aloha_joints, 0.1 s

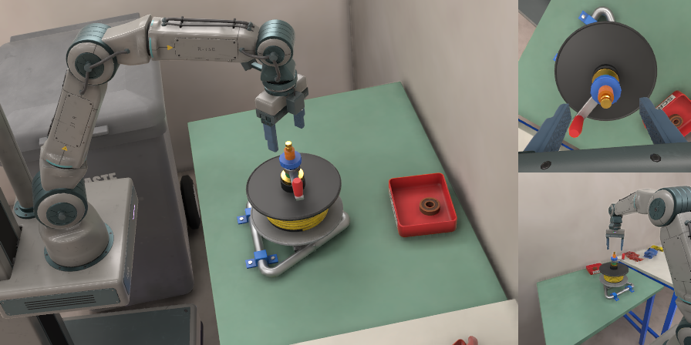R joints -12 21 -21 76 8 85 34, 577 -23 298, -1 0 -100, 67 74 0, 77. Torso joints 387. Camera 591 -1305 1379, -5 73 -68, 99 -5 -12
[-0.215, 0.368, -0.371, 1.324, 0.131, 1.480, 0.592, 0.70, 0.387]

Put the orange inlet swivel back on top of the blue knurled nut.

[-0.198, 0.332, -0.351, 1.248, 0.112, 1.586, 0.478, 1.00, 0.387]
